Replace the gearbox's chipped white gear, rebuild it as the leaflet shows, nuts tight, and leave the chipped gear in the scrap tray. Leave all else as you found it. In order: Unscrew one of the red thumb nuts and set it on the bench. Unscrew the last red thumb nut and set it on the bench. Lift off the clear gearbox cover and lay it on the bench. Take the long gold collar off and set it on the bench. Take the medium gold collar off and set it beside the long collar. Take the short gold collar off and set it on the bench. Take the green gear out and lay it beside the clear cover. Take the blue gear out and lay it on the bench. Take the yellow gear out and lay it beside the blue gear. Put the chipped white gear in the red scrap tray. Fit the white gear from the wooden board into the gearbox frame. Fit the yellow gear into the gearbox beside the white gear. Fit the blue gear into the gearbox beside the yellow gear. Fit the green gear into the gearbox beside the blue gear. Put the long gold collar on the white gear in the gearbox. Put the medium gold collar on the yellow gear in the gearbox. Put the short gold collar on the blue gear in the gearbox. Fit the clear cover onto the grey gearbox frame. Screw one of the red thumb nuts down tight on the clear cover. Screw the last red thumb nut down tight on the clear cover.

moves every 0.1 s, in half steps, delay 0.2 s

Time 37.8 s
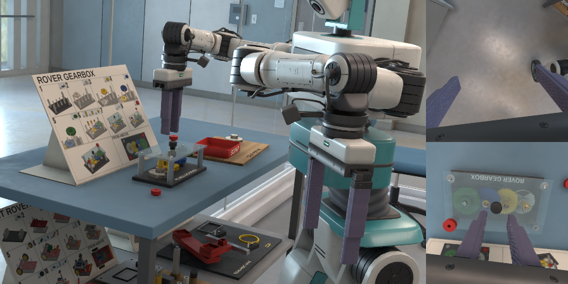C513 R477594667499600499443499418034e512537734 L551591478500600500474500597128e521532546

R508506576501596498500
R505516550501570498500
R501522523503542499500
R499516506503518499500
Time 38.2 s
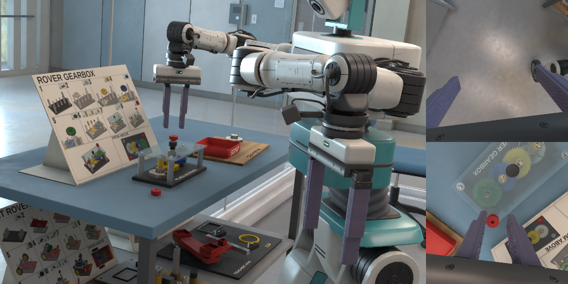C513 R478594686500600499401499484034e526538744 L551591478500600500474500597128e521532546

R500506500500504500500
hold
hold
R500514500
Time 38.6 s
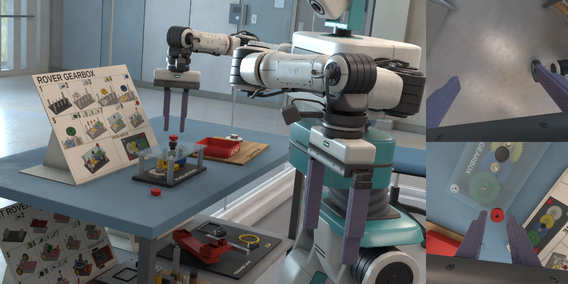C513 R478598689500600500400500503034e528539746 L551591478500600500474500597128e521532546

R500528500
R500530500
R500524500
R500512500
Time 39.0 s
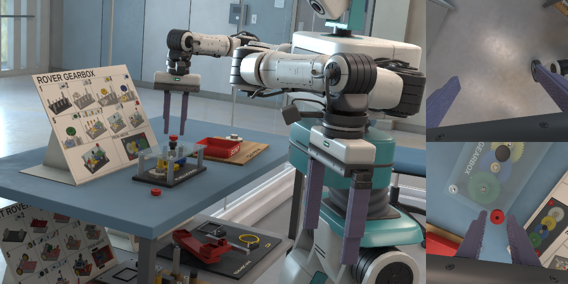C513 R478601689500600500400500503034e528539746 L551591478500600500474500597128e521532546

hold
hold
R500500500500500500466
hold
hold
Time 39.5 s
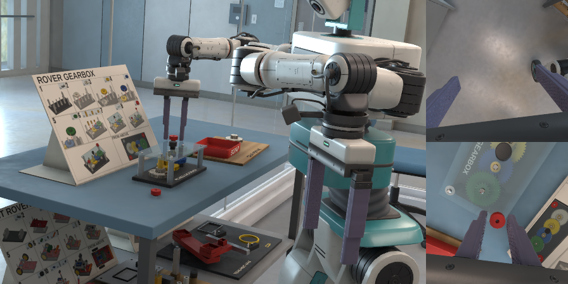C513 R478604689500600500400500503034e528540746 L551591478500600500474500597128e521532546

hold
hold
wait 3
R500500500500452500500e497494501
R500500500500404500500
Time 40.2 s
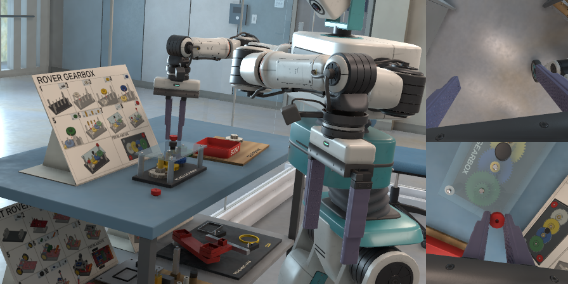C513 R478604689500600500400500503023e528540746 L551591478500600500474500597128e521532546

R500500500500390500500
R502500501502390501500
R503500499502388501500
R503500499500388500500
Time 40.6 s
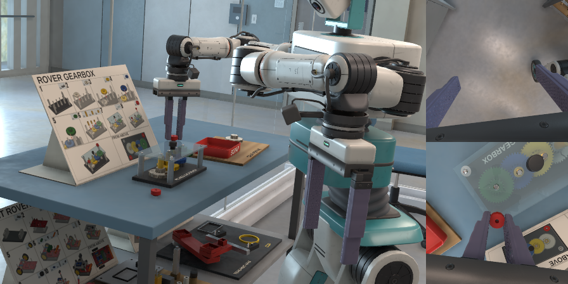C513 R478604689500600500414500449023e528539746 L551591478500600500474500597128e521532546

R502500501500388500500
R502500501500388500500
R502500501500388500500e497494501
R502500501500388500500
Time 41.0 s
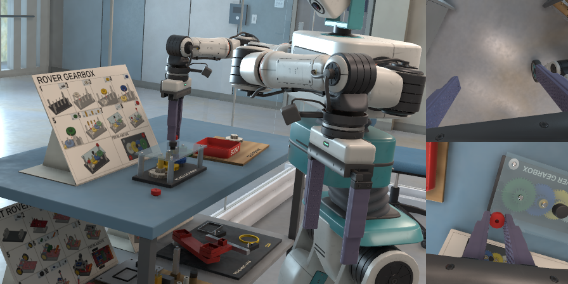C513 R478604689500600500483500402023e528540746 L551591478500600500474500597128e521532546

R502500501500388500500
R502500501500388500500
R502500501502390501500
R502500501500390500500
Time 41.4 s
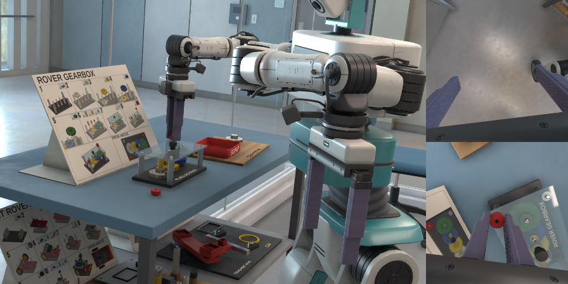C513 R478604689500600500563500423023e528539746 L551591478500600500474500597128e521532546

R502500501500388500500
R502500501500388500500
R502500501500388500500
R502500501500388500500e502494501 Le502500501
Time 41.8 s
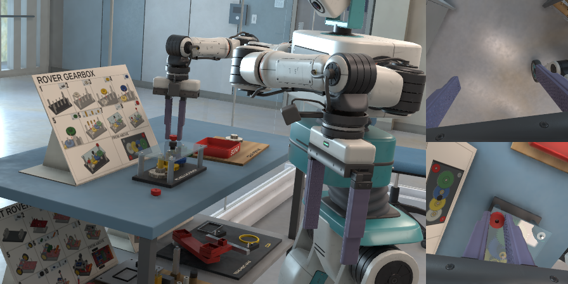C513 R478604689500600500600500497023e528540746 L551591478500600500474500597128e521532546

R502500501500388500500
R500500500500388500500
R500500500499388502500
R500500500499388502500
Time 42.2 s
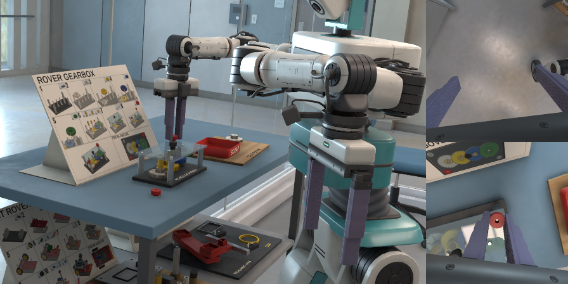C513 R478604689500600500568500573023e528539746 L551591478500600500474500597128e521532546

R500500500500388500500
R500500500500394500511
R500500500500420500500
R500500500500456500500
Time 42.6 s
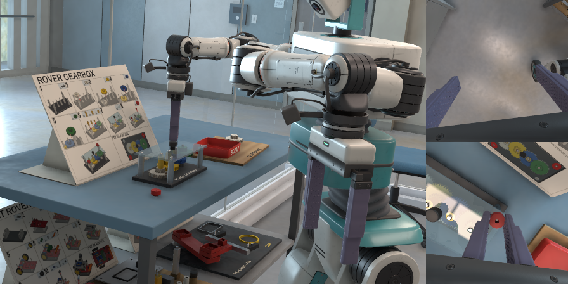C513 R478604689500600500489500599023e528540746 L551591478500600500474500597128e521532546

R500500500500524500500
R500500500500586500500e501494503
R500500500500612500500
R500500500500616500500
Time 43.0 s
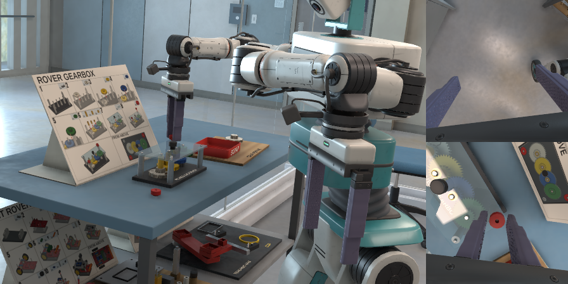C513 R478604689500600500462500593034e528540746 L551591478500600500474500597128e521532546

R500500500500616500500
R500500500500616500500
R500500500499616502500
R500500500499618502500
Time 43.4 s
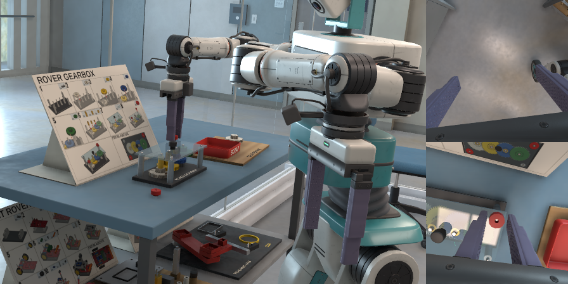C513 R478604689500600500547500588034e528539746 L551591478500600500474500597128e521531546

R500500500500618500500
R500500500500616500500e498494499 Le502500501
R500500500500616500500
R500498500498616499500
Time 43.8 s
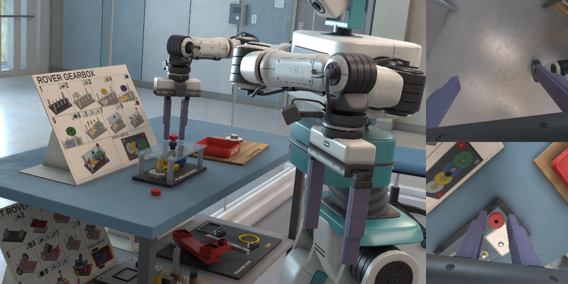C513 R478604689500600500598500519034e528540746 L551591478500600500474500597128e521531546

R500500500498616499500
R500500500500616500500
R500500500502616501500
R500500500500616500500
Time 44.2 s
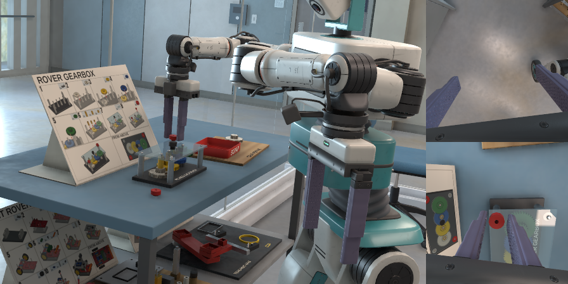C513 R478604689500600500576499435034e528539746 L551591478500600500474500597128e521531546

R500500500500616500500
R500500500500616500500e499496502
R500500500500616500500 Le499510497
R500500500500616500500
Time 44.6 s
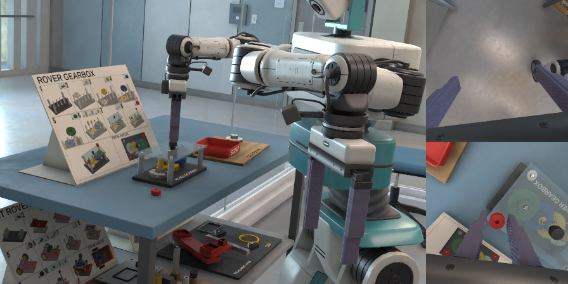C513 R478604689500600500498500400034e528540746 L551591478500600500474500597128e521531546

R500502500500616500500
R500502500500616500500
R500500500500618500500
R500498500500612500466
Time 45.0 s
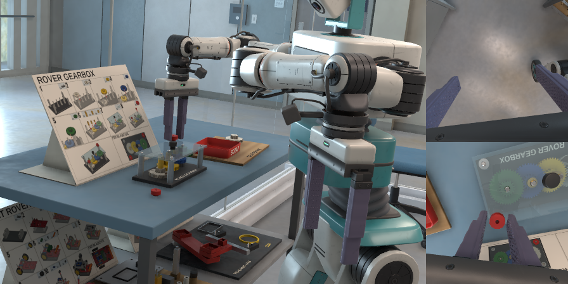C513 R478604689500600500421500439034e528539746 L551591478500600500474500597128e521533546

R500500500500584500500
R500500500500544500500
R500500500500476500500
R500500500501414498500
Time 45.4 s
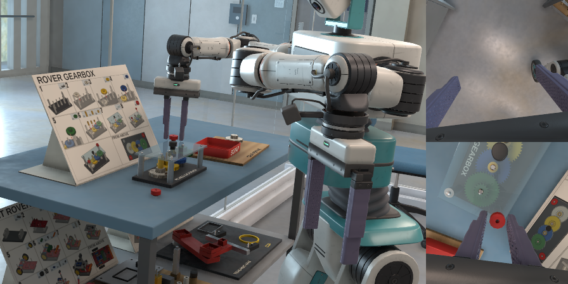C513 R478604689500600500401500514034e528539746 L551591478500600500474500597128e521533546

R500500500501388498500
R500500500500384500500e497494501
R500500500500384500500
R502500501500382500500
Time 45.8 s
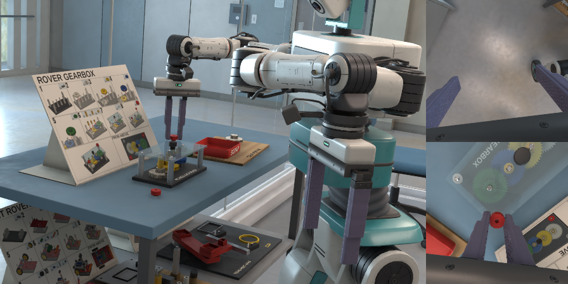C513 R478604689500600500406500467024e528540746 L551591478500600500474500597128e521533546

R502500501500382500500
R502500501500384500500
R502500501500384500500
R502500501500384500500
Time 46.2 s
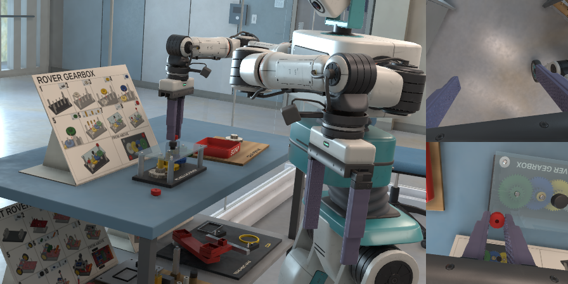C513 R478604689500600500467500405024e528539746 L551591478500600500474500597128e521532546

R502500501500384500500
R502500501500384500500e497496501
R502500501500384500500
R502500501502384501500
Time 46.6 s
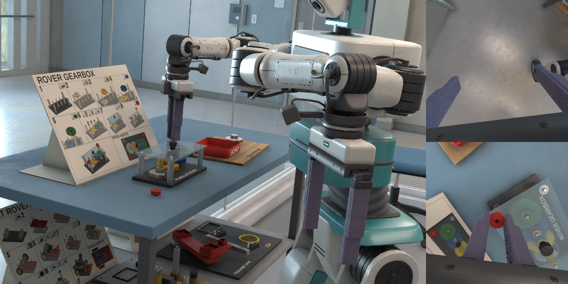C513 R478604689500600500553500415024e528540746 L551591478500600500474500597128e521532546

R502500501502382501500
R502500501500382500500
R502500501500384500500
R502500501500384500500
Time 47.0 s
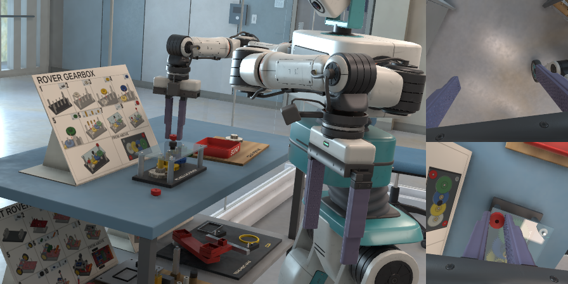C513 R478603689500600500599500488023e528539746 L551591478500600500474500597128e521532546

R500500500500384500500e500494500 Le502500501
R500500500500384500500
R500500500500384500500
R502500501502384501500
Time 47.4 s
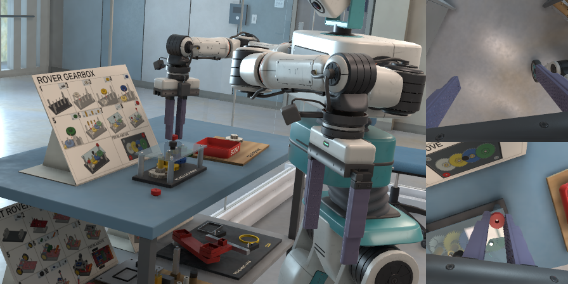C513 R478603689500600500572500570023e528539746 L551591478500600500474500597128e521532546

R502500501502382501500
R500500500500388500511
R500500500500416500500
R500500500502448501500
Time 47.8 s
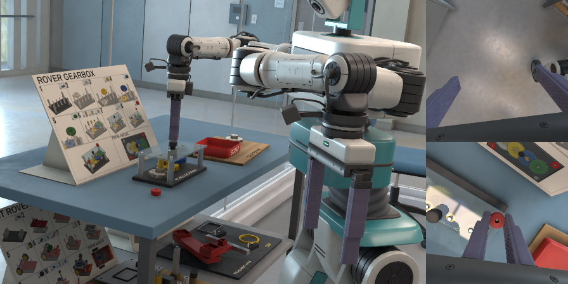C513 R478603689500600500490500600023e528539746 L551591478500600500474500597128e521532546

R500500500500474500500
R500500500500492500500
hold
hold
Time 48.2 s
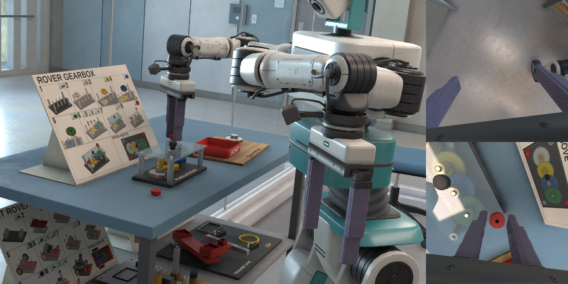C513 R478603689500600500448500585034e528540746 L551591478500600500474500597128e521532546

hold
hold
R500500500500550500500
R500500500500600500500
R500500500500614500500e497494501
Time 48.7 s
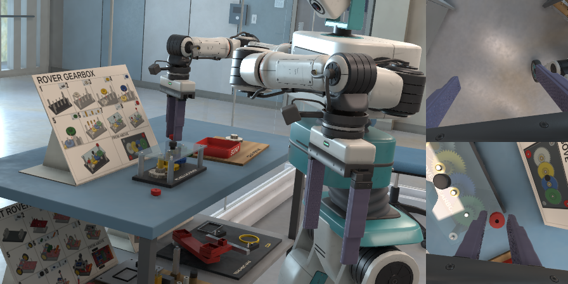C513 R478603689500600500452500588034e528540746 L551591478500600500474500597128e521532546

R500500500500616500500
R500500500500616500500
R500500500498616499500
R500500500498616499500
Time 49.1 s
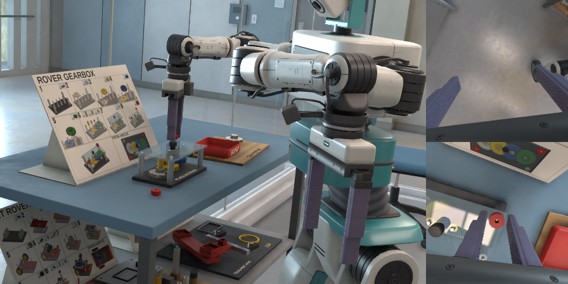C513 R478603689500600500537500593034e528539746 L551591478500600500474500597128e521532546

R500500500500616500500
R500500500500616500500
R500500500500616500500
R500500500500618500500e502494501 Le502500501
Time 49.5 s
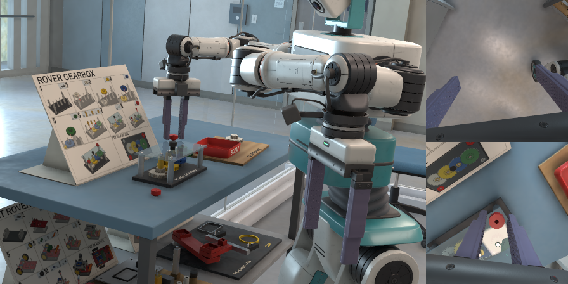C513 R478603689500600500595500530034e528539746 L551591478500600500474500597128e521532546

R500500500500618500500
R500498500499616502500
R500500500500616500500
R500500500500616500500
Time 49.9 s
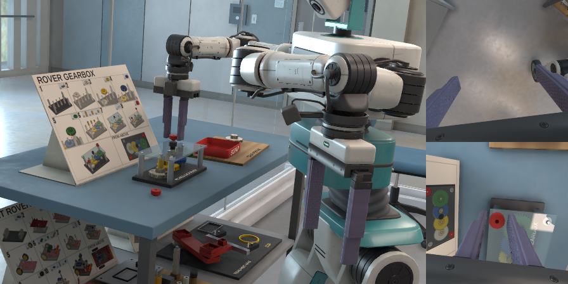C513 R478603689500600500583500444034e528539746 L551591478500600500474500597128e521532546

R500500500500616500500
R500500500500616500500
R500500500500616500500
R500500500500616500500e499496502
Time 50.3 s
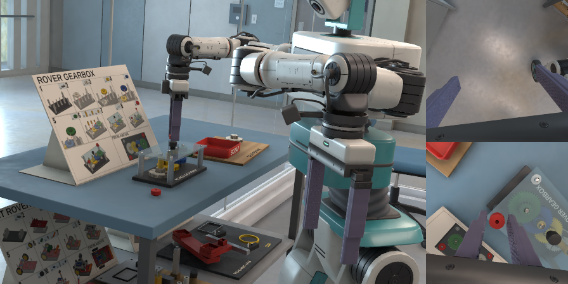C513 R478603689500600500509500400034e528539746 L551591478500600500474500597128e521532546

R500500500500616500500
R500500500500616500500
R500502500500616500500
R500500500500616500500
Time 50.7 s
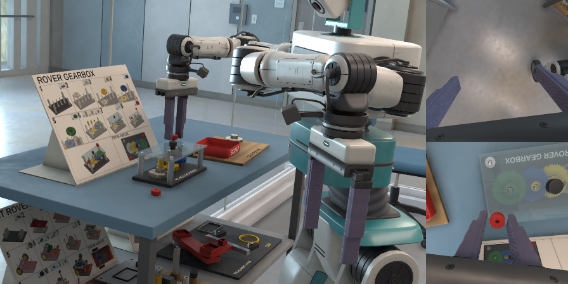C513 R478603689500600500428500431034e528539746 L551591478500600500474500597128e521532546

R500500500500612500466
R500500500500584500500
R500500500500544500500
R500500500500476500500e497494501
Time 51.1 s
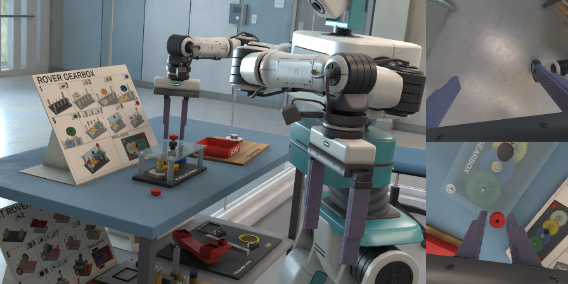C513 R478603689499600500400499508034e528540746 L551591478500600500474500597128e521532546

R500500500501414498500
R500500500501388498500
R500500500500384500500
R501500498500384500500
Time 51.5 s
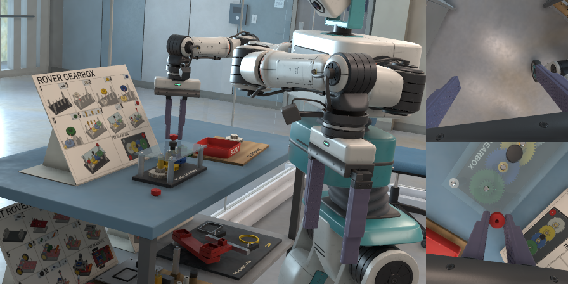C513 R478603689500600500403500477025e528539746 L551591478500600500474500597128e521532546

R503500499500384500500
R503500499500382500500
R502500501500382500500
R502500501500384500500e498494499 Le502500501
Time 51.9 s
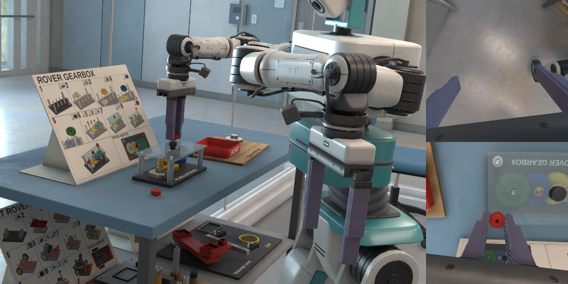C513 R478603689500600500457499410025e528539746 L551591478500600500474500597128e521532546

R502500501500384500500
R502500501502384501500
R502500501502384501500
R502500501502384501500
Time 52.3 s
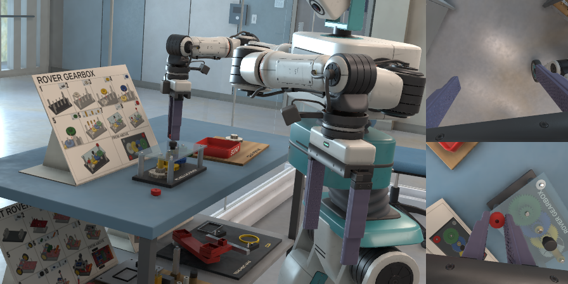C513 R478603689500600499543500410025e528539746 L551591478500600500474500597128e521532546

R502500501502384501500
R502500501502384501500
R502500501502382501500
R502500501500382500500e499496502
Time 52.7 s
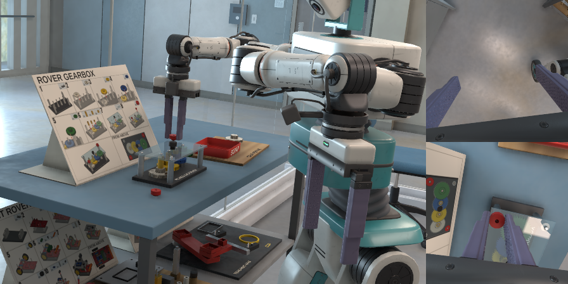C513 R478603689500600500597500477025e528539746 L551591478500600500474500597128e521532546

R501500503500384500500
R501500503500384500500
R499500502500384500500
R500500500500384500500
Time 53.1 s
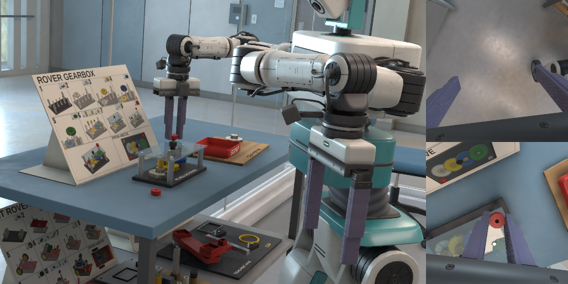C513 R478603689500600500579500561025e528539746 L551591478500600500474500597128e521531546

R500500500500384500500
R500500500500384500500
R500500500500388500510e502494501 Le501500498
R500500500499414502500
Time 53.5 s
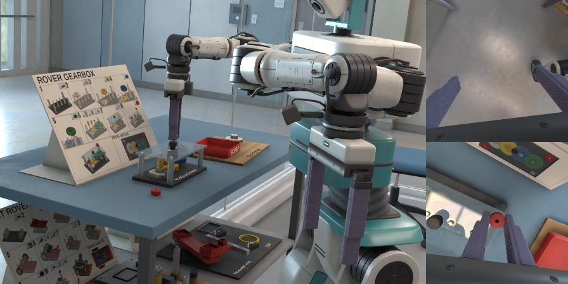C513 R478603689500600500502500600025e528540746 L551591478500600500474500597128e521531546

R500500500499456502500
R500500500500524500500
R500500500500586500500
R500500500500612500500
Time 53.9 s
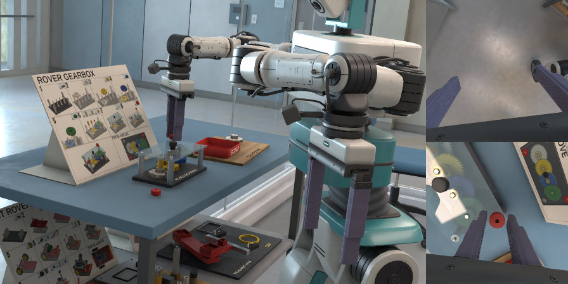C513 R478603689500600500455500590035e528539746 L551591478500600500474500597128e521531546

R500500500500616500500
R500500500500616500500
R500500500498618499500
R500500500498618499500
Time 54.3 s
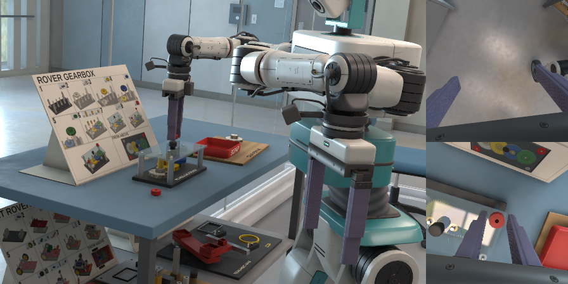C513 R478603689500600500536500593035e528539746 L551591478500600500474500597128e521532546

R500500500500616500500e500494500 Le502500501
R500500500500616500500
R498498499500616500500
R500500500500616500500
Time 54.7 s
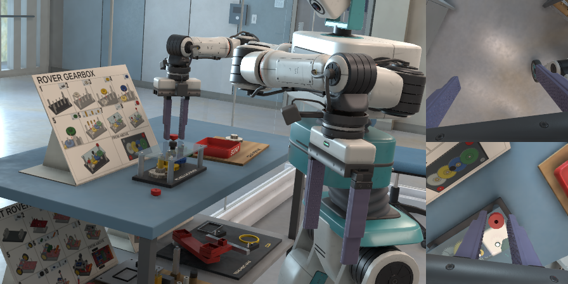C513 R478603689500600500596500530035e528539746 L551591478500600500474500597128e521532546

R500500500500616500500
R500500500500616500500
R500500500500616500500
R500500500500616500500
